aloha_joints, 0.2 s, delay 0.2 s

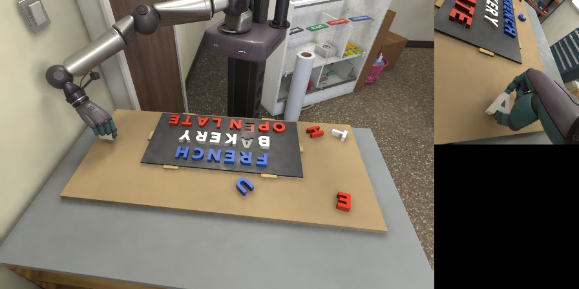R joints 39 94 63 24 -31 87 -111, 646 -204 54, 0 0 -100, 2 100 0, 23, tips 15 20 124, 16 71 125, 6 44 66, -10 41 58, -21 40 53. Torso joints 778. Base. Camera 1029 491 682, -60 -36 -71, -50 86 -2
[0.679, 1.635, 1.093, 0.427, -0.537, 1.526, -1.936, 0.24, 0.015, 0.020, 0.124, 0.016, 0.071, 0.125, 0.006, 0.044, 0.066, -0.010, 0.041, 0.058, -0.021, 0.040, 0.053, 0.778, 0.000, 0.000, 0.000]

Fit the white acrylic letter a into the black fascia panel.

[0.906, 1.474, 1.111, 1.061, -0.551, 1.139, -1.575, 0.08, 0.016, 0.033, 0.121, 0.017, 0.058, 0.122, 0.006, 0.045, 0.063, -0.010, 0.041, 0.057, -0.021, 0.040, 0.052, 0.774, 0.000, 0.000, 0.000]
